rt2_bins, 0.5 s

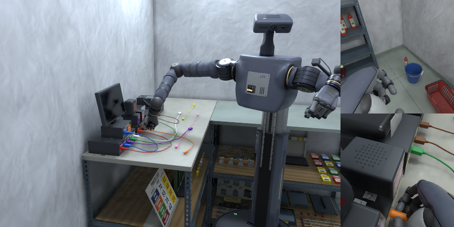R 408 -568 20, 47 -26 -84, -82 -49 -31, 0, tips 15 36 105, 19 57 108, 7 45 63, -10 43 56, -22 41 51. L 398 361 309, 17 -48 -86, -94 -34 0, 15, tips 17 -26 106, 17 -68 108, 7 -44 74, -10 -40 66, -21 -39 60. Base. Camera 1485 765 636, -67 -68 -29, -71 70 0

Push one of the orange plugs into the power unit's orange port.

0 126 132 128 128 128 128 255 128 128 128 128 128 128 128 128 128 128 128 128 128 128 128 128 128 128 128 128 128 215 128 128 128 128 128 128 128 128 128 128 128 128 128 128 128 128 128 128
